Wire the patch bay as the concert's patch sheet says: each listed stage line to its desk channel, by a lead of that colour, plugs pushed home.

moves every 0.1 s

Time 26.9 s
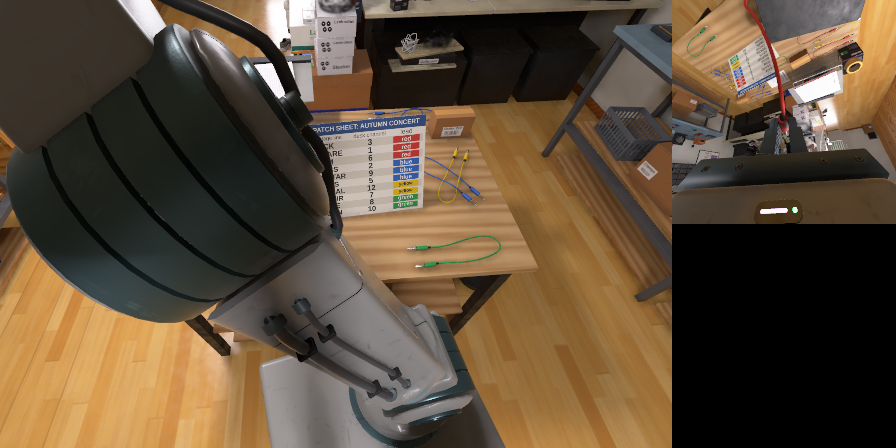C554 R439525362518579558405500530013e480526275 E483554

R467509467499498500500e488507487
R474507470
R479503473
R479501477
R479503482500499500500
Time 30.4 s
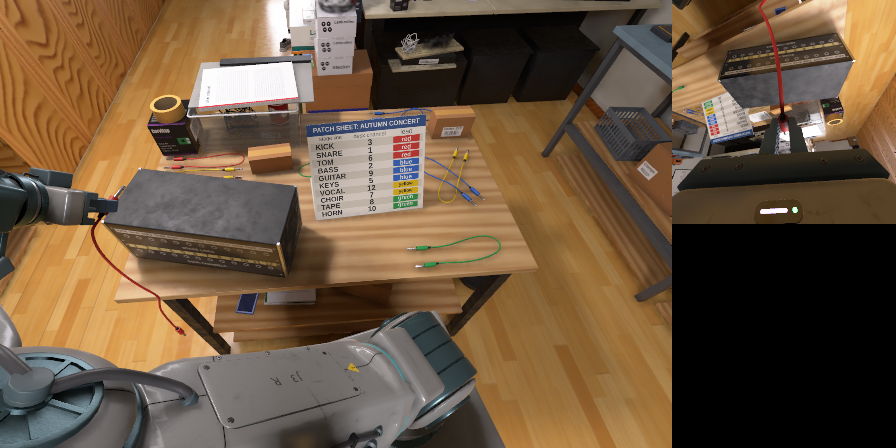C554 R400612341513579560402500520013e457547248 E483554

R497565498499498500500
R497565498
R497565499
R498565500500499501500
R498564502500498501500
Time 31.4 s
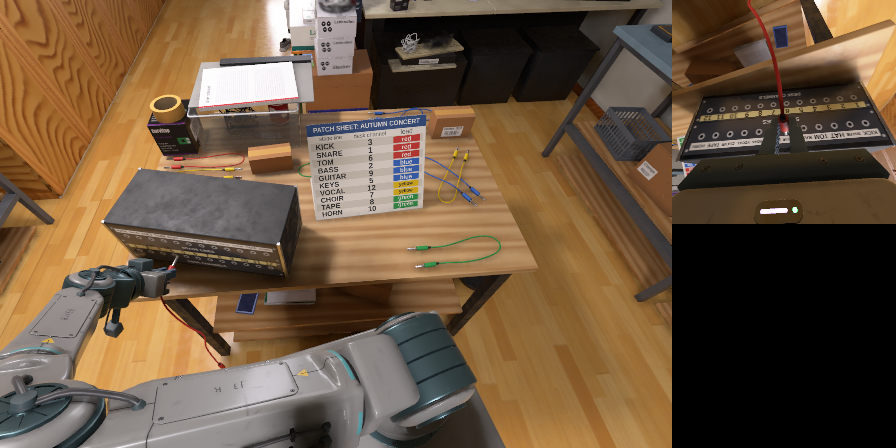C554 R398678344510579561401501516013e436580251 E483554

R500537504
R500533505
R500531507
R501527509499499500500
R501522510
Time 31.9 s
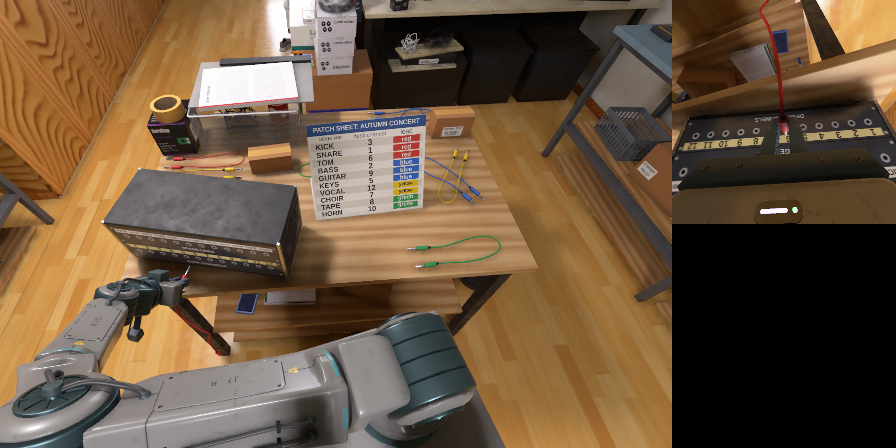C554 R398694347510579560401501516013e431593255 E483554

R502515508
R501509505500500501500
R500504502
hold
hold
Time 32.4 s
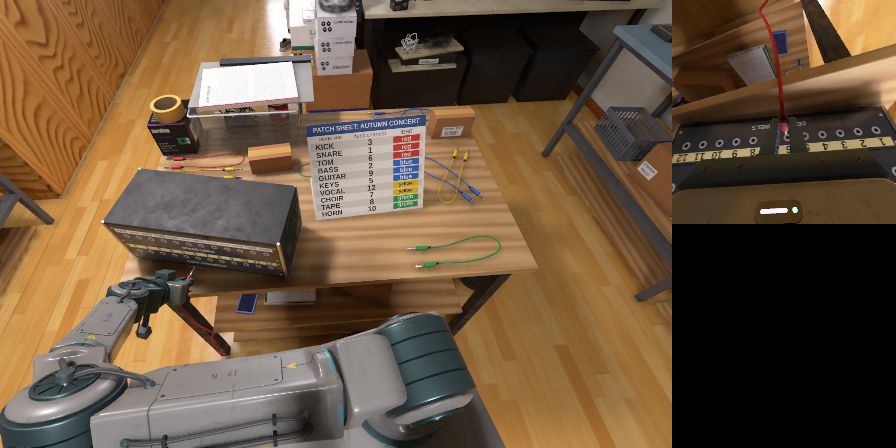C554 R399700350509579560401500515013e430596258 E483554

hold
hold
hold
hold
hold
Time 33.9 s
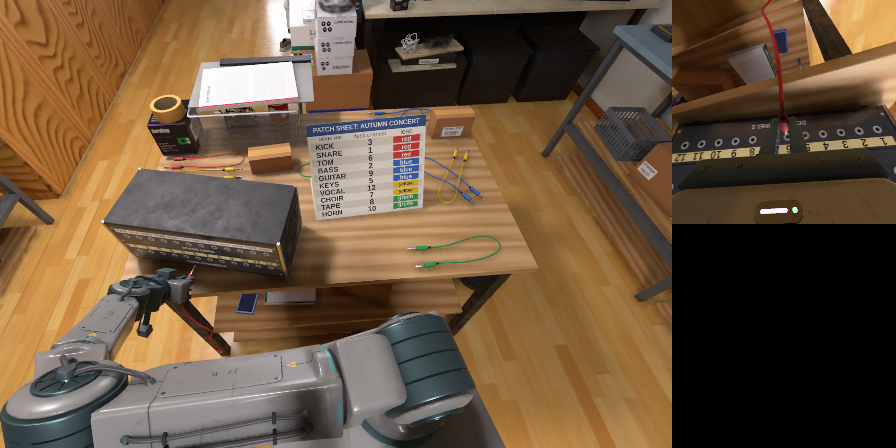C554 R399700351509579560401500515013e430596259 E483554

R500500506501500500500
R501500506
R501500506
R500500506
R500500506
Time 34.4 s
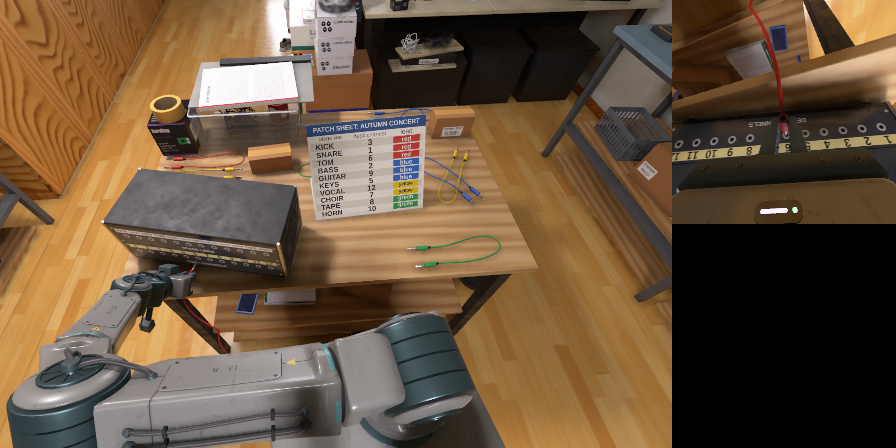C554 R399700354509579561401500515013e429597261 E483554

R500500506
R501500506
R501500506
R501500506
R501500506
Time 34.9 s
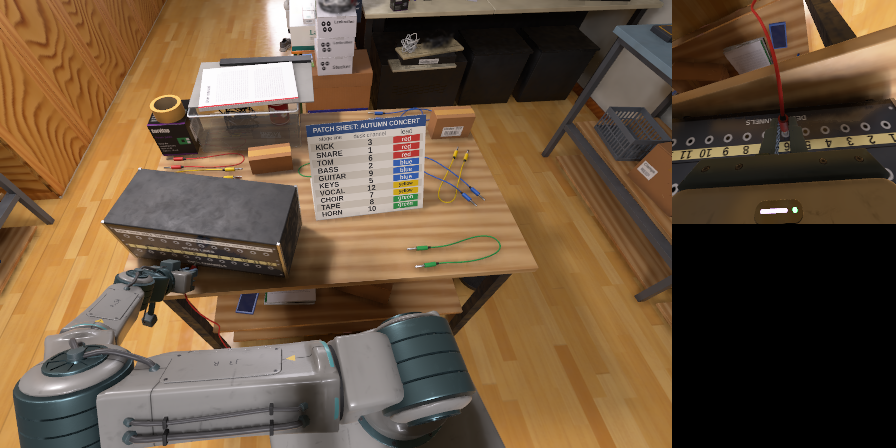C554 R399701358509579561401500515013e429597264 E483554

R501500506
R501500505
R501500505
R501500507
R501500508
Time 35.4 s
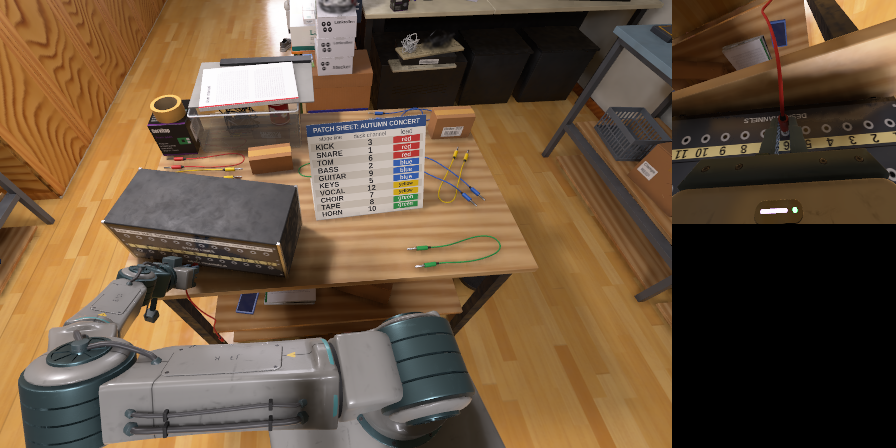C554 R400701360510579560401500515013e429597266 E483554

R501500509
R501500508
R501500508
R501500510501499500500
R502500512
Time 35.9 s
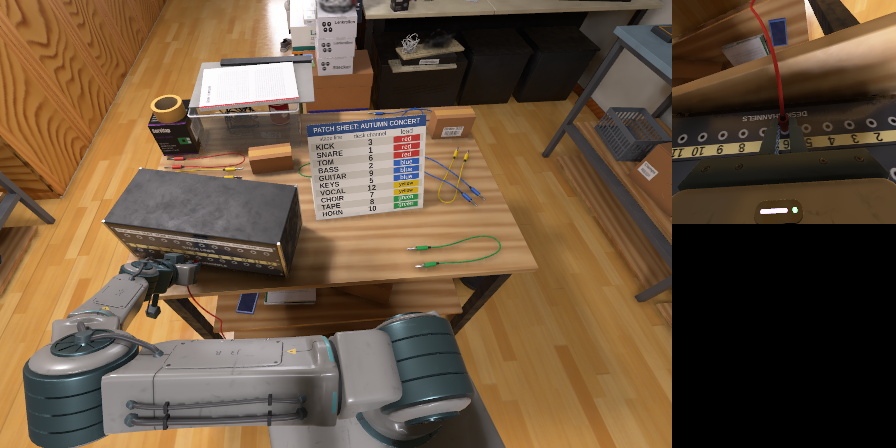C554 R400701362510579560401501515013e428597268 E483554

R502500514
R502500514
hold
hold
hold
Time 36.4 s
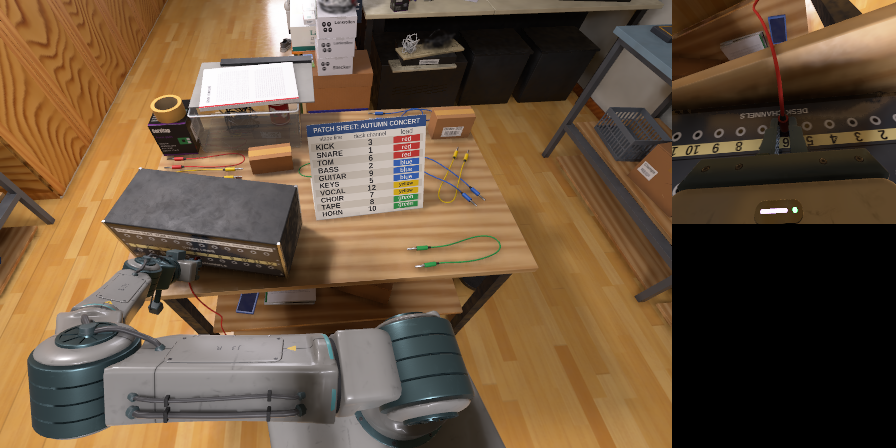C554 R401701365509579560401500515013e428597270 E483554

hold
hold
hold
R501500507
hold
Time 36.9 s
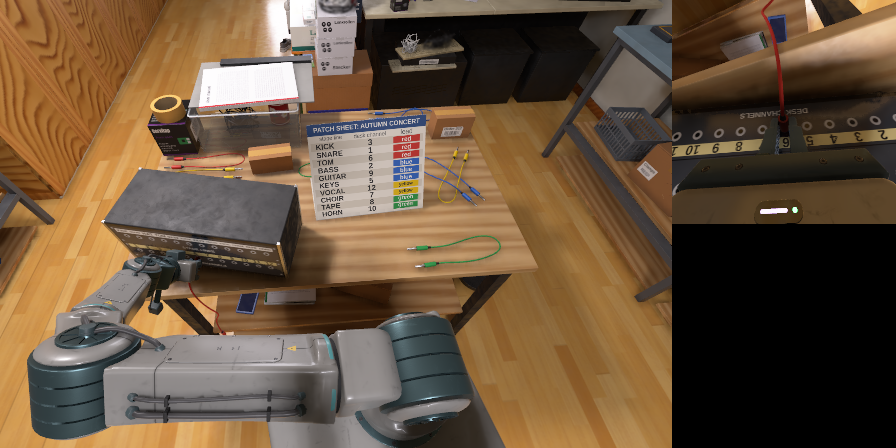C554 R400701365509579560401500515013e428597270 E483554

hold
hold
R501500507
hold
hold
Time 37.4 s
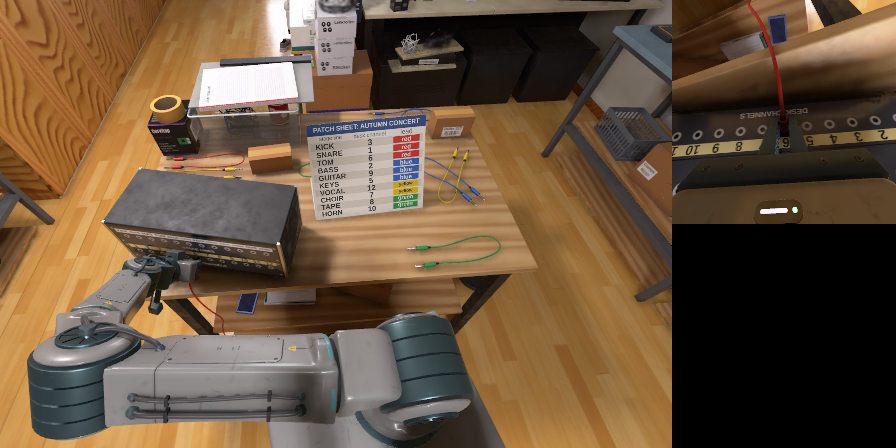C554 R400701365509579560401500515013e428597270 E483554

hold
hold
hold
hold
hold
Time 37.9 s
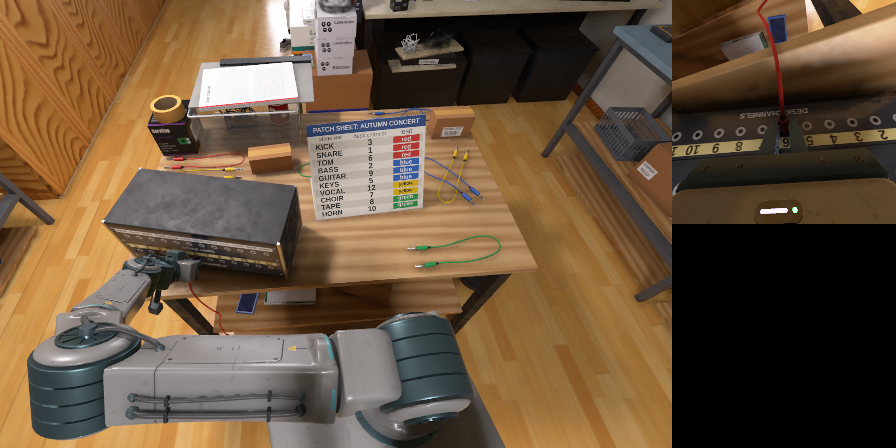C554 R400701365509579560401500515013e428597270 E483554

hold
hold
R501500506501500500510
R501500504501500500505
R501500501501500500508
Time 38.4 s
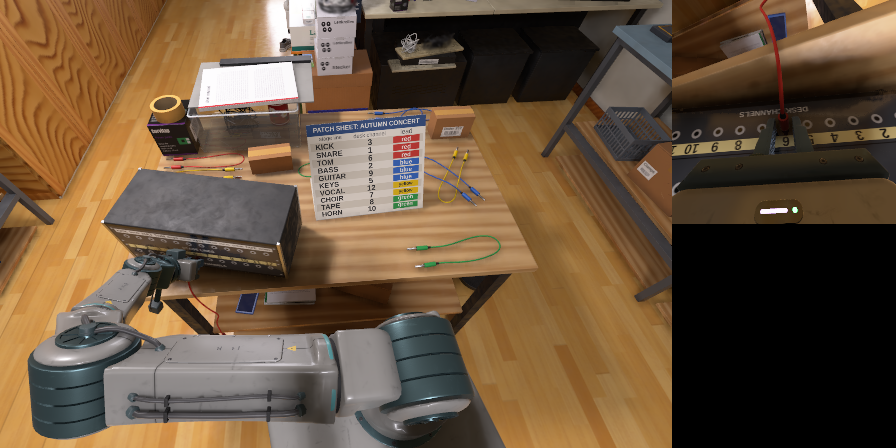C554 R401701365510579561401500515019e428597270 E483554

R500500496
R499499496
R499500499
R499500499
R499495494
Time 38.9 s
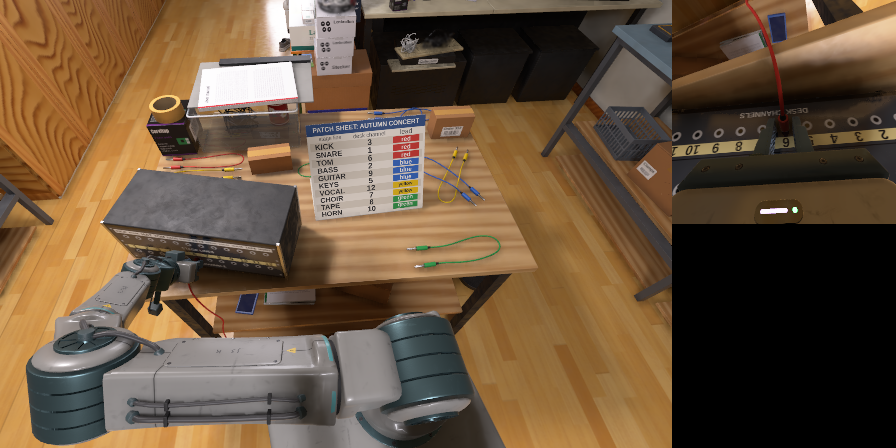C554 R400701364509579561401500515023e428598269 E483554

R500488489499499500500
R501476482497498500500
R504463478495496501503
R511451483490492501500
R519443492486489500500
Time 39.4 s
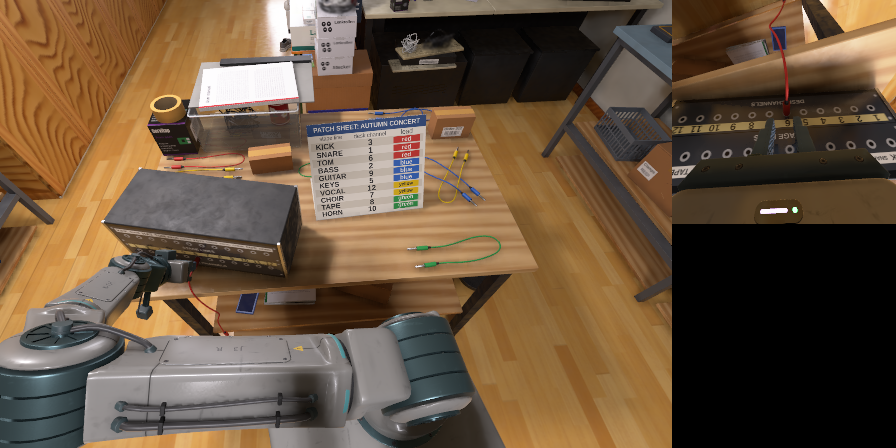C554 R402686356505583555400500508026e434578267 E483554

R524440500483487500500
R525440501481486499500
R526439502481485498500e559435547
R528439503482485497503e558448538
R533442503483484496500e556458529
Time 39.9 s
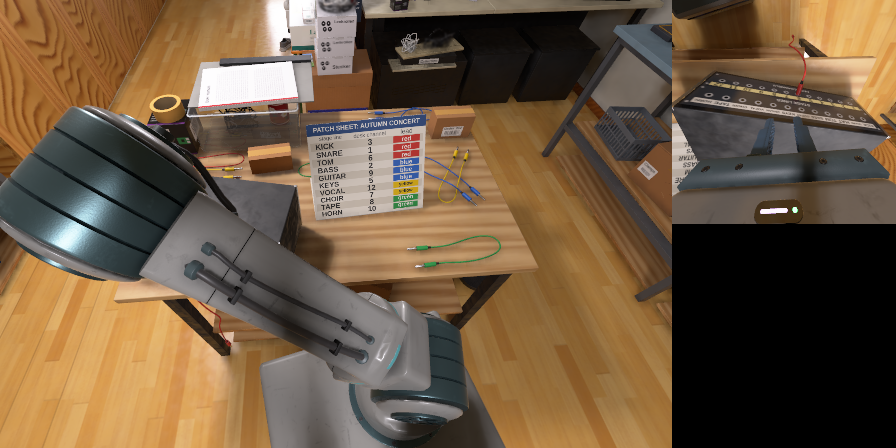C554 R415654355496597526402500482029e461540289 E483554

R540447506486483496500
R549458509491482497500
R556468513496481498503
R559481520502481501500
R559491529506481503500
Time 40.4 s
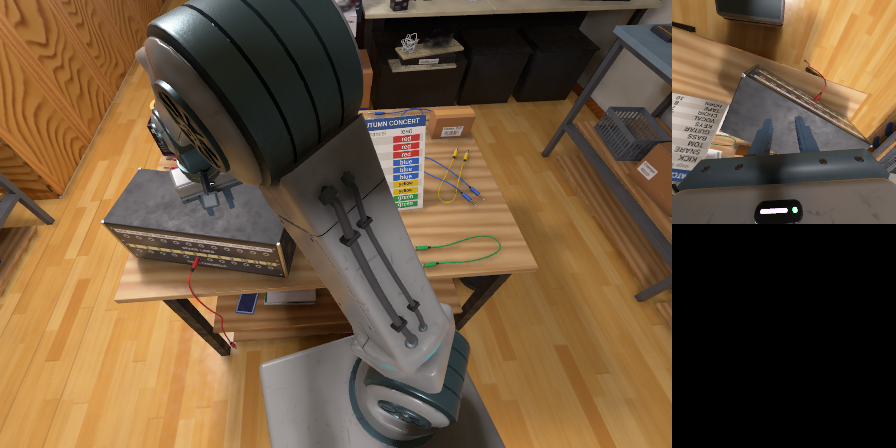C554 R440634361493599512413500451032e488525296 E483554

R555497537507482504500
R551498542507482505504
R550499543507483505500
R553499540507485505500
R557499533506485505500
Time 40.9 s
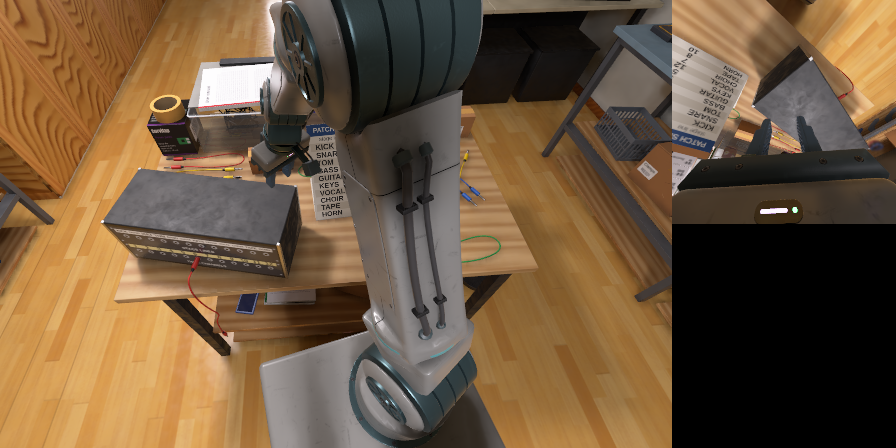C554 R468633381479596520432500427036e504522304 E483554

R560499525505485505500
R563499516504486506500
R564500508504486506504e526500508
R565501498504486506500
R563503489504485506505
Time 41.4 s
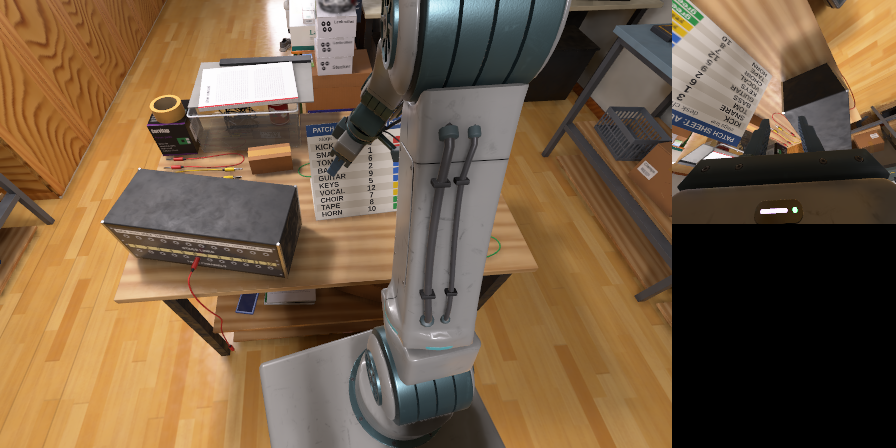C554 R501633387463591519453500412040e519522309 E483554

R561509481503485506500
R557518477502484505500
R553530483501485504500
R550539492501486503500
R546547500500487501500
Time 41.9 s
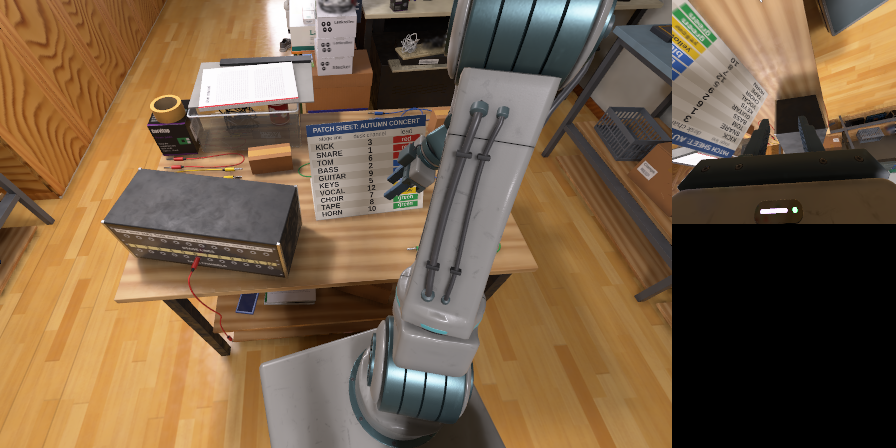C554 R530645379450586511478500402041e533528321 E483554

R542552504500489499500
R540554506500490499500
R540554507500491499500e528543541
R540553507500491499500
R538554507500491498500
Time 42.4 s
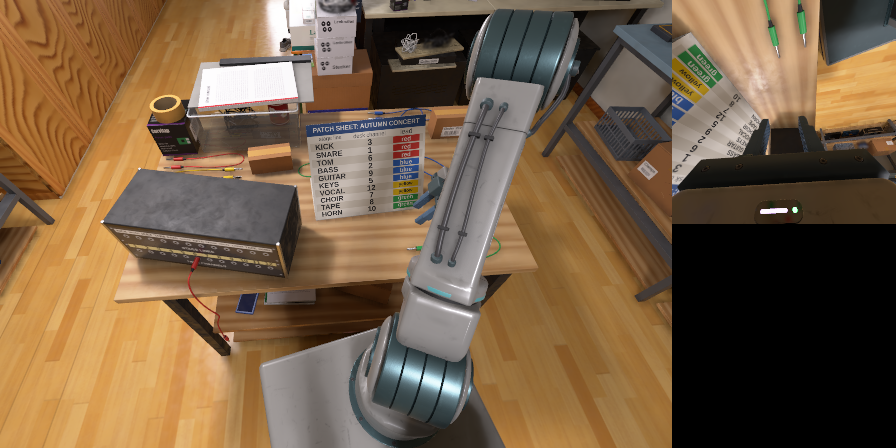C554 R552673382449586501497500400041e549549343 E483554

R534556506500492498500
R528558505500493499500
R519556504501496499500e519548520
R511550503501498499500
R505536502
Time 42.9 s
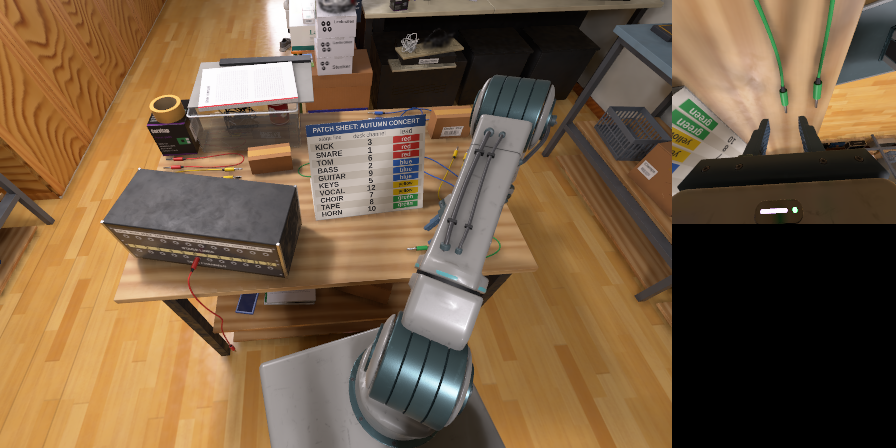C554 R564699383450586496508500400041e561575355 E483554

R501522501
R500510500e506507500
Re505501498
hold
hold
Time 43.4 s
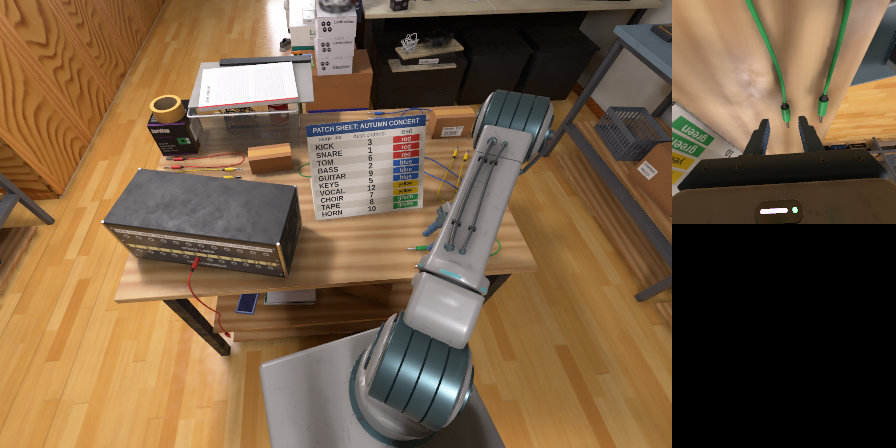C554 R565708384450587496508500400041e564580355 E483554

hold
hold
hold
hold
hold
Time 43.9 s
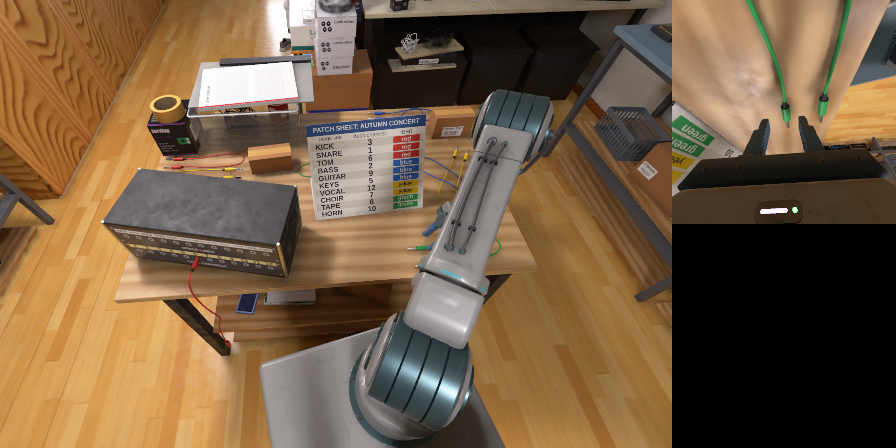C554 R565708384450587496508500400041e564580355 E483554

hold
hold
hold
hold
hold
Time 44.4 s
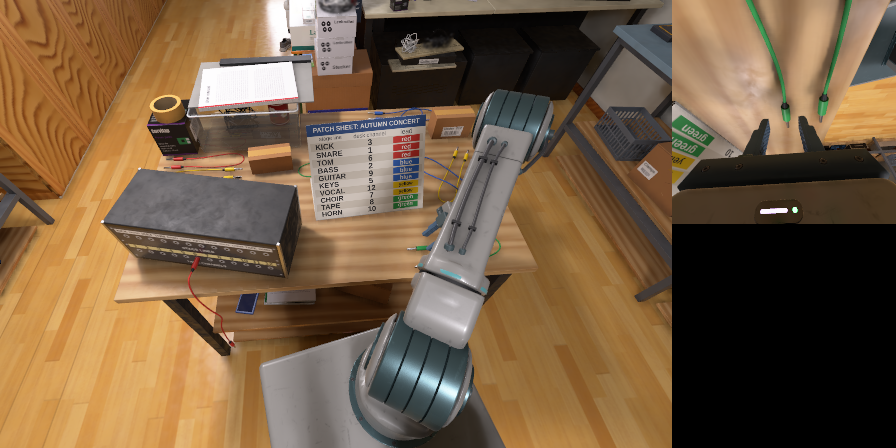C554 R565708384450587496508500400041e564580355 E483554

R500500500500500500495
R499501500
R498503499500499500500
R497505498e504503499
R497505498500499500494e506503498
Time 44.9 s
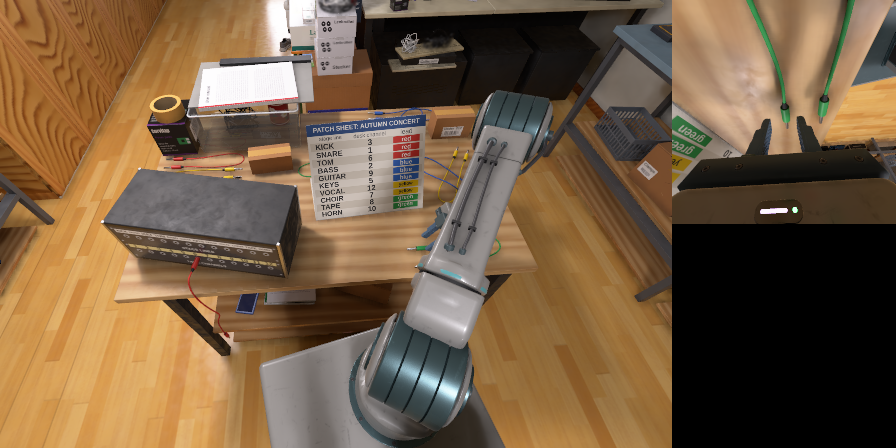C554 R564709384450587496509500400036e564580355 E483554

R498505498500499500500e505504499
R497505499e504503499
R497505499500499500500e504505500
R499505499e503504500
R500506500e505505499
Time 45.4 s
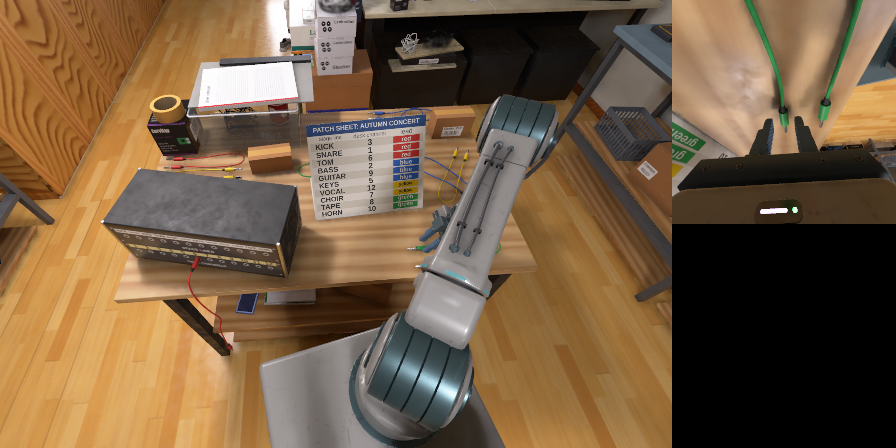C554 R563711383450587495511500401030e566582355 E483554

R500506500
R500506499
R499505500
R497504500e504503499
R496504500e505502498
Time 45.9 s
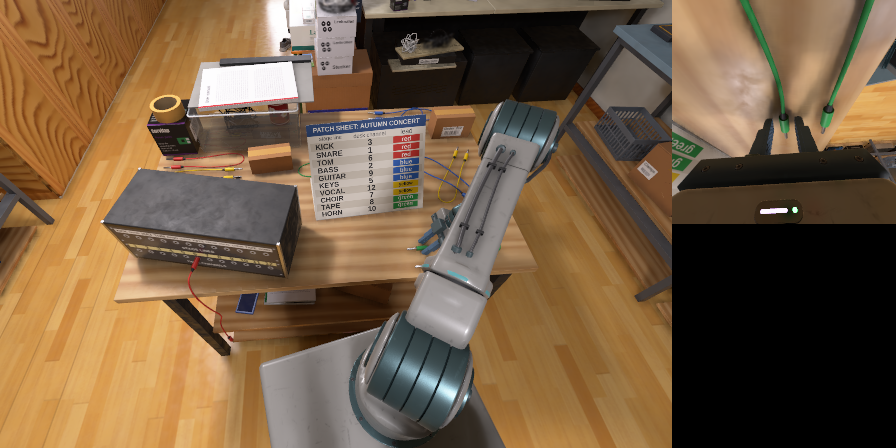C554 R563714383450587495511500401030e568584355 E483554

R496504499e505502498
R495504499e504502498
R500500500e498500501
Re497501502
hold
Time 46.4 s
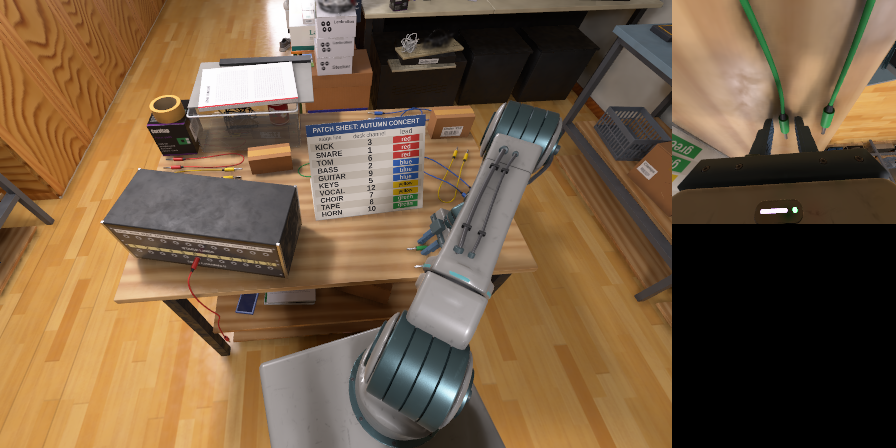C554 R562715383451587495511500401030e569584354 E483554

hold
hold
hold
R500501500
R500502500500500500470
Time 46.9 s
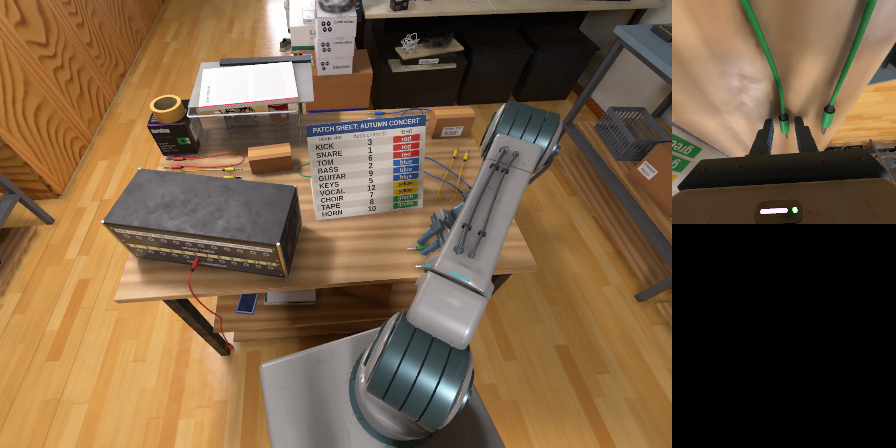C554 R562715383450587495511500401030e569584354 E483554

hold
R499502502
hold
R499500501
R499492501
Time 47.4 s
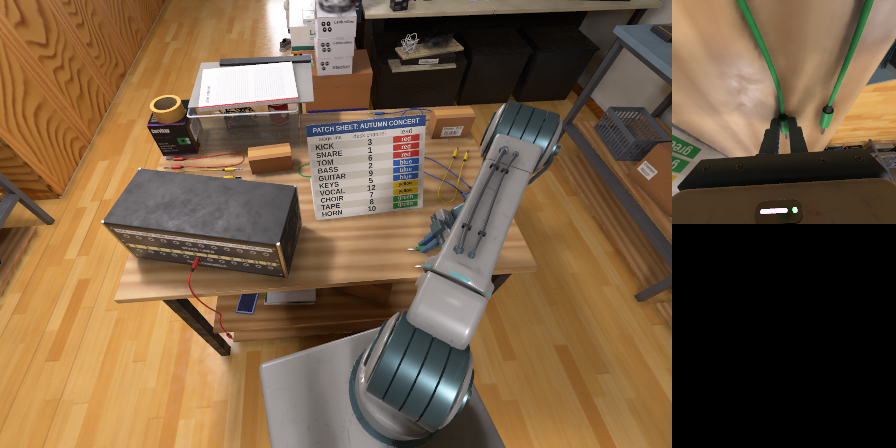C554 R562715383450587495511500401013e569584354 E483554

R499481501
R500466500
R500455500
R500450499
R500449499e485462487
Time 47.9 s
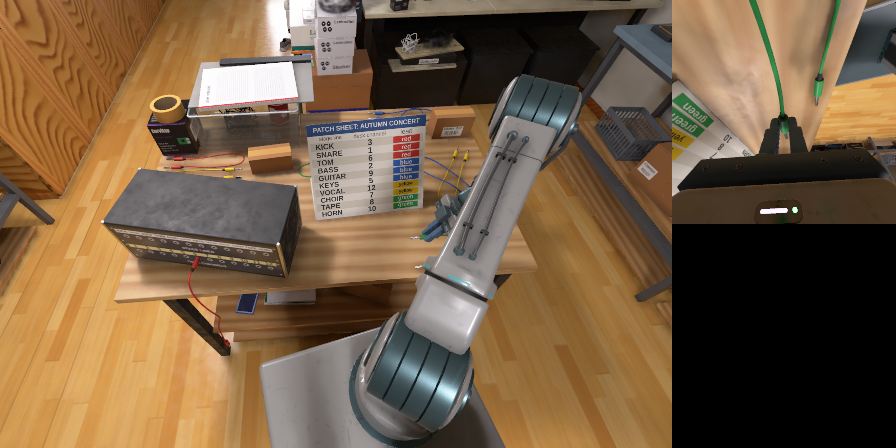C554 R562700383451587495510500401013e566569349 E483554

R500449500
R499449500
R500449499
R500449499
R500450500
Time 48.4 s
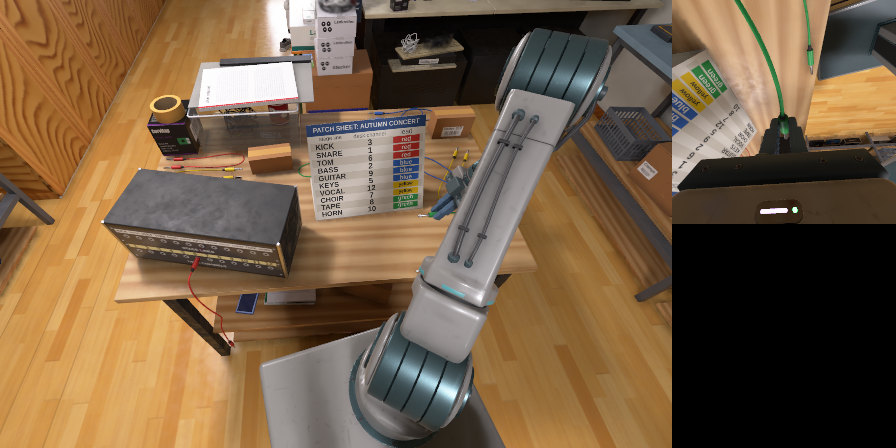C554 R562670383451587495510500401013e558551340 E483554

R499454500
R500470500
R500489500
hold
hold
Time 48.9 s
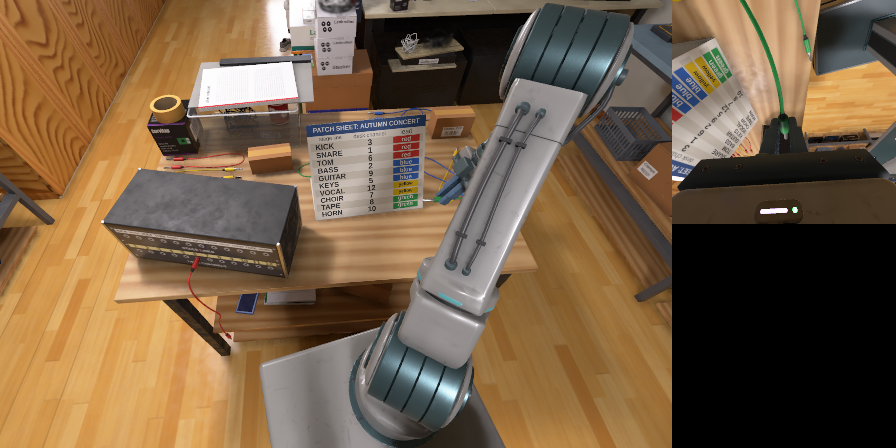C554 R562657383450587495511500401013e555544335 E483554

hold
hold
hold
hold
hold
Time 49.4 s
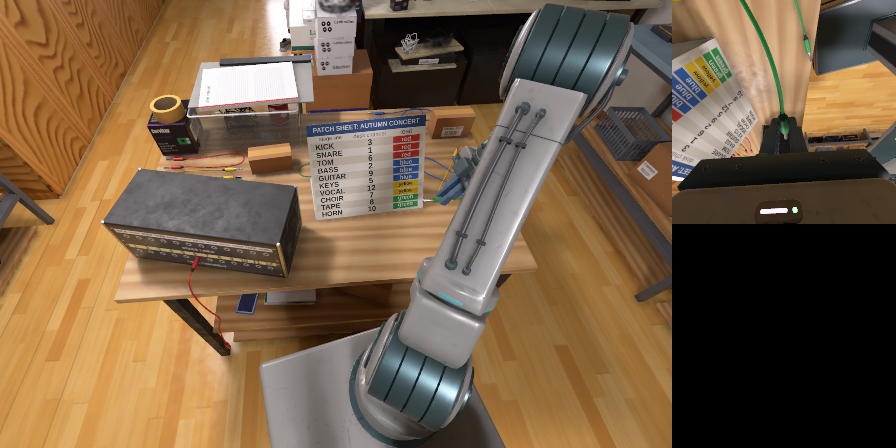C554 R562657383450587495511500401013e555544335 E483554

hold
hold
hold
hold
hold
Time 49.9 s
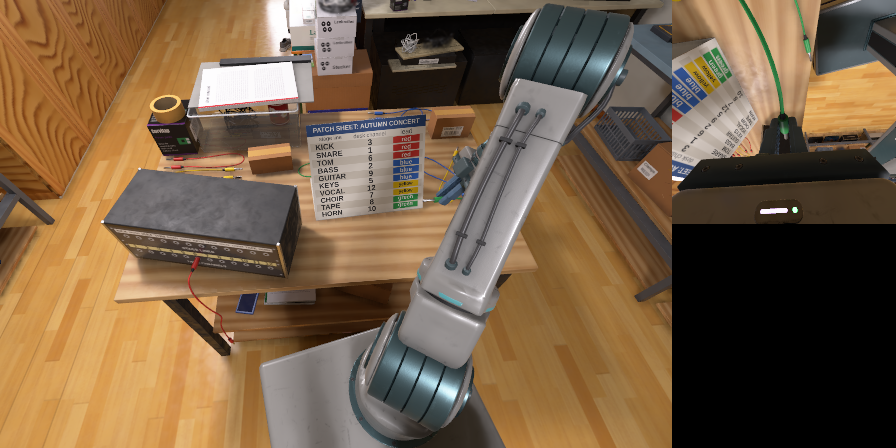C554 R562657383450587495511500401013e555544335 E483554

hold
hold
R499496500500501500500
R499491500
R498482499500503500500e491490493
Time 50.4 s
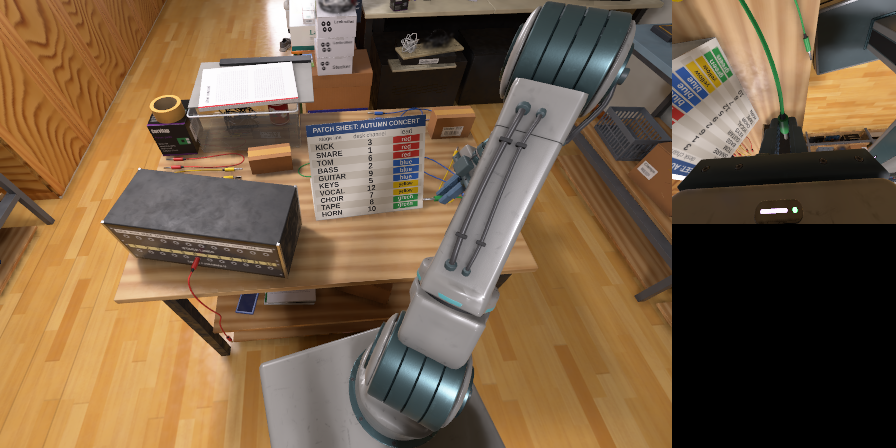C554 R562655383450587495510500400013e554543334 E483554

R497474499500504500500
R496468499500505500500
R495465499500505500500
R495463499500506500500
R495461499500507500500
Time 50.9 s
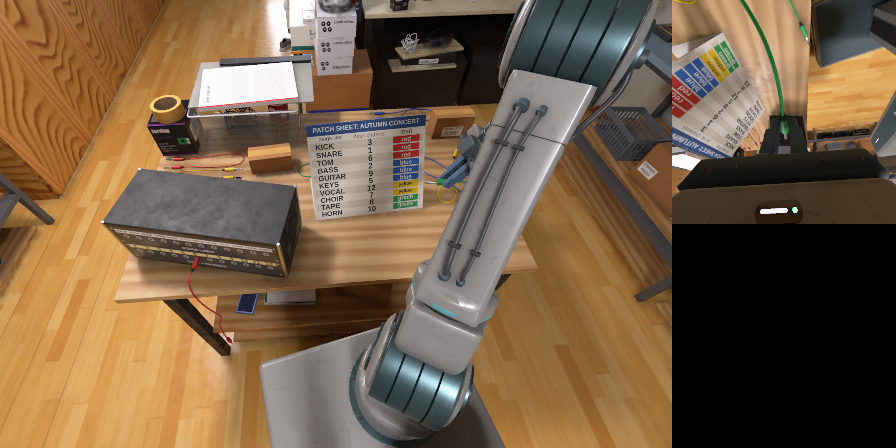C554 R560641382451587499502500400013e548534325 E483554

R495454499500508501500
R495446500500508501500
R495437502500509500500
R495432503499511500500
R495429504499511500500
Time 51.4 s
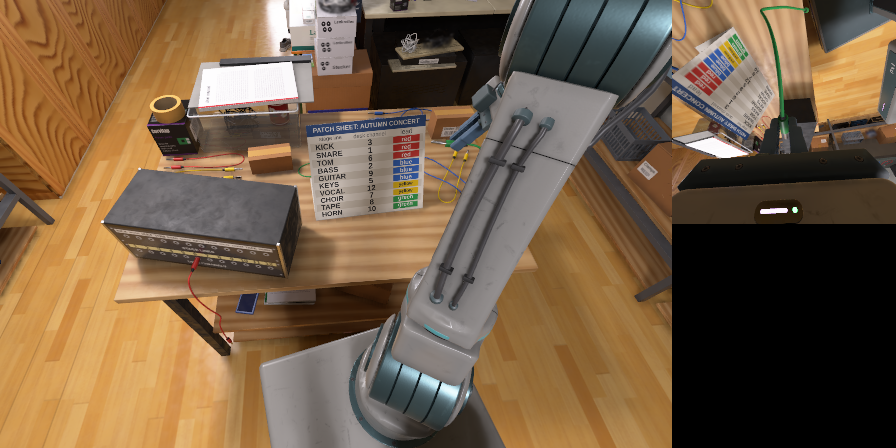C554 R558613383451587507486500401013e540524311 E483554

R495429505500511500500
R495429504500511500500
R494429502500511501500
R491430503500512501500
R488432505500512500500
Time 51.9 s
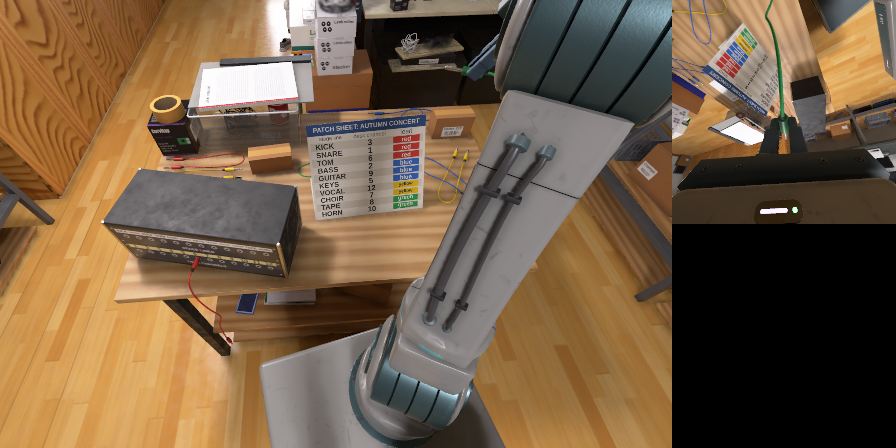C554 R555575385454587517466500406013e534520300 E483554

R483437509500512500500
R478443512500512501500
R472451515500511501500
R467457516500510500500
R462462514501510500500
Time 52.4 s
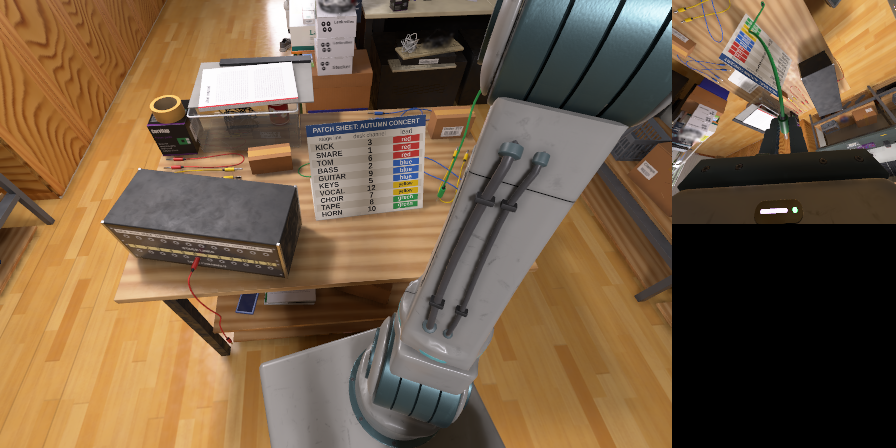C554 R542543391459587527445500417013e531519299 E483554

R459465511501509501500
R454469508500509501500
R448474508500509500500
R441481508500509500500
R436486508500508501500
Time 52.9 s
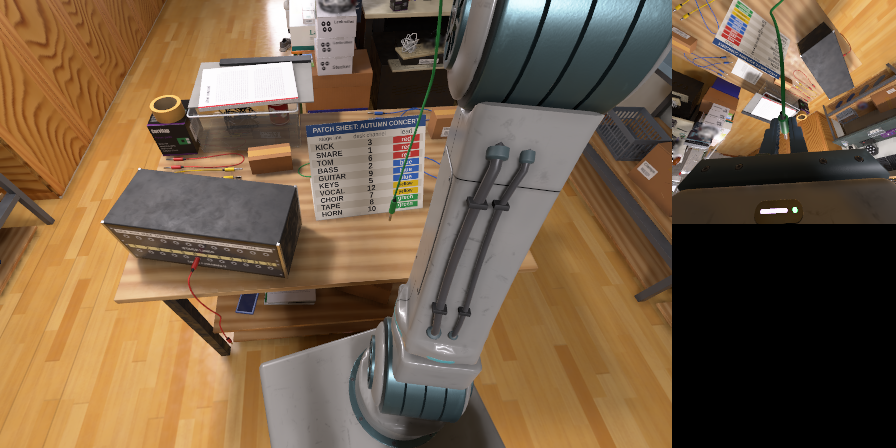C554 R516528396465587533431500427013e525519300 E483554

R434493505500507501500
R433498502501507500500
R432499496501506500500
R433498490500506501500
R435499486500506501500
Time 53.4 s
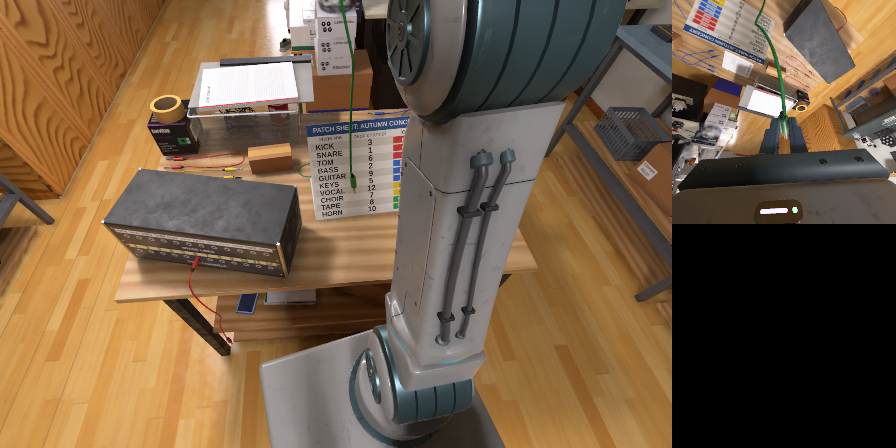C554 R481526396469587538423500436013e517519300 E483554

R436500480500506500500
R437500473500505500500
R439500468500505501500
R443501465500506501500
R447503463500507500500
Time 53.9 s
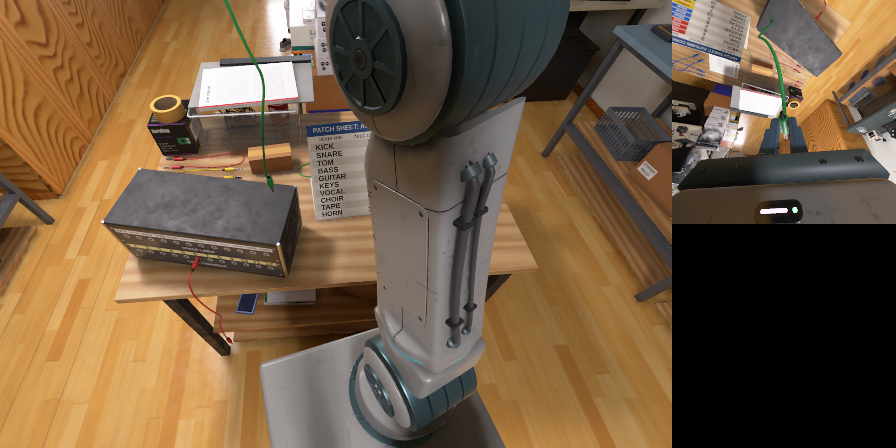C554 R451526384473587541417500444013e509519296 E483554

R452506464500507500500
R458509468499506501500
R466507472499504501500
R471503474500504500500
R474501474500504500500
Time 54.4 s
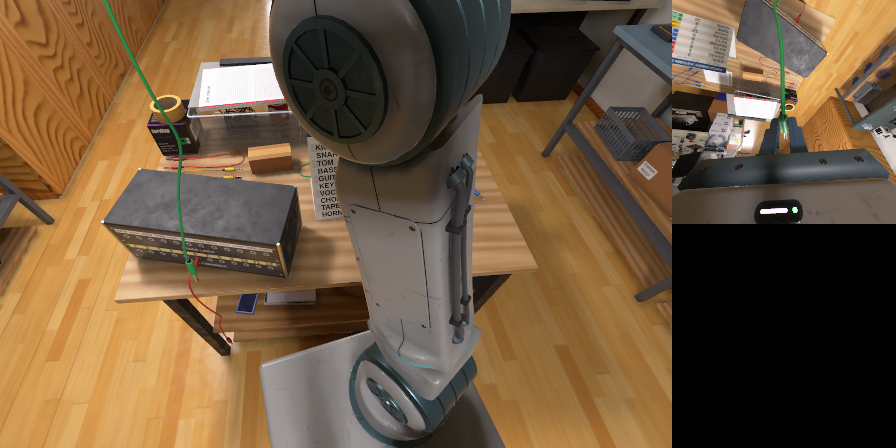C554 R428529367477587543412500453013e502520294 E483554

R477502474500504500500
R481505477500503500500
R485507480500503500500
R490508487499503500500
R494506493
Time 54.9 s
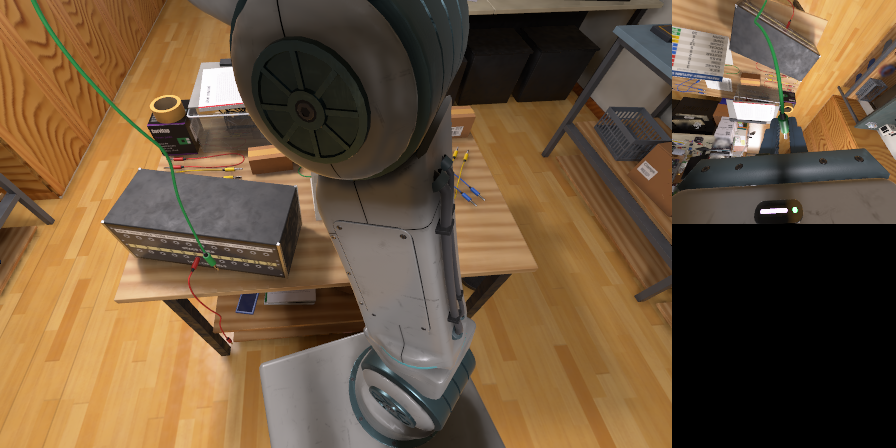C554 R418531355480587545409500460013e499520292 E483554

hold
hold
hold
hold
hold
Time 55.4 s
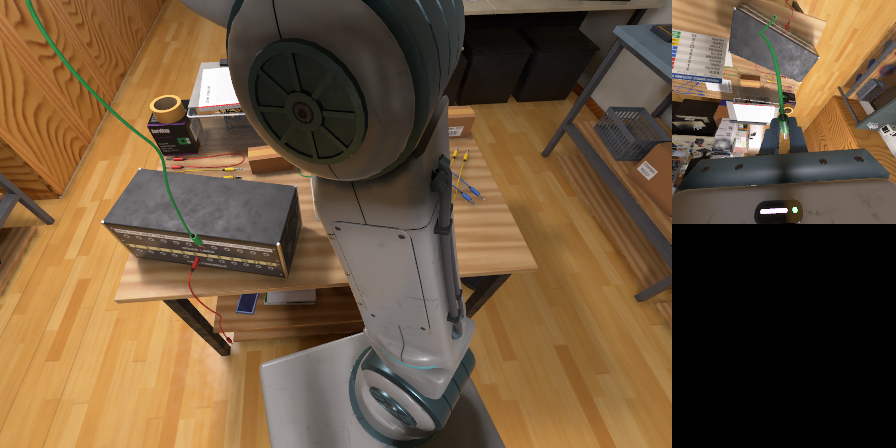C554 R417533354481587545408500460013e498521292 E483554

hold
hold
R500500500
R500501499500501500500
R499503498
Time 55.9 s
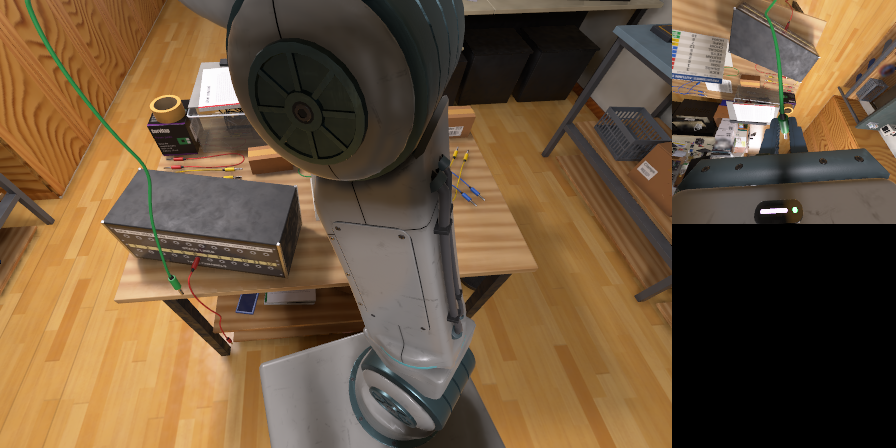C554 R417533354481587545408500461013e498520292 E483554

R496507497500502500500
R493514497500502500500
R492522497500503500500
R493527498500503500500
R495531498500504500500
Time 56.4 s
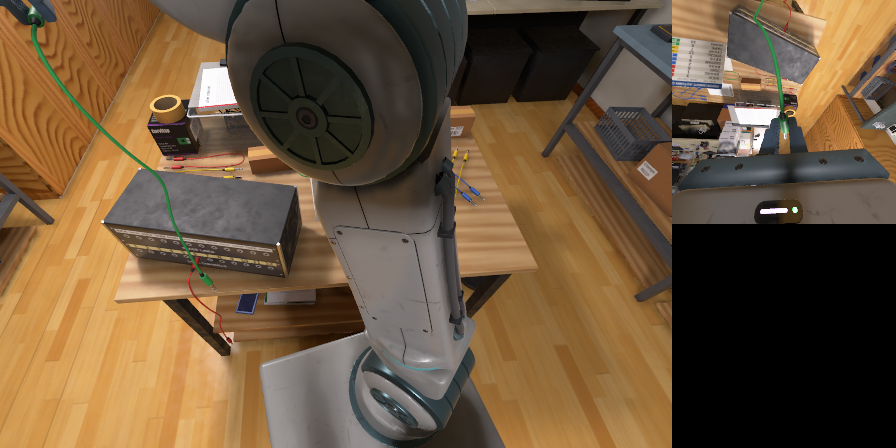C554 R413541353483587546406500465013e499520291 E483554

R496534499500504500500
R496536498500504500500
R496541495500505501500
R496547493500506501500
R497555493500506500500
